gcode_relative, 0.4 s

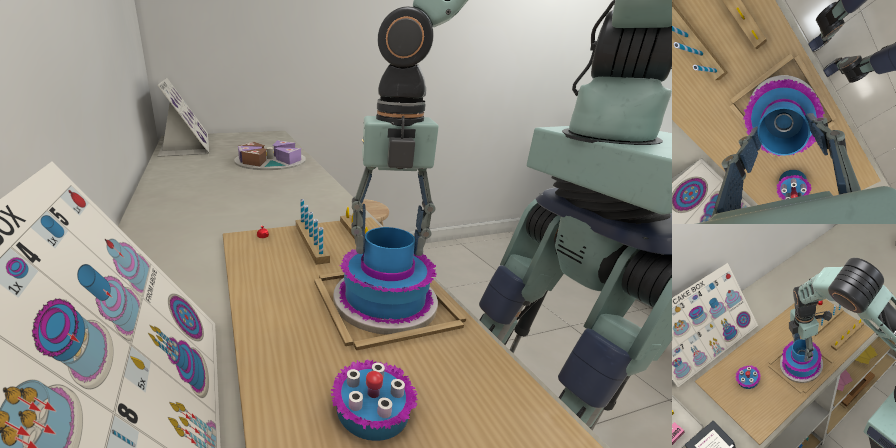R 460 26 120, 0 0 -100, -94 35 0, 76. Base. Camera 708 508 383, -29 -87 -40, -95 31 2

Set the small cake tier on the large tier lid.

G91 G1 X0.0 Y-0.3 Z-0.3 A0.0 B0.0 C0.0 S91.0
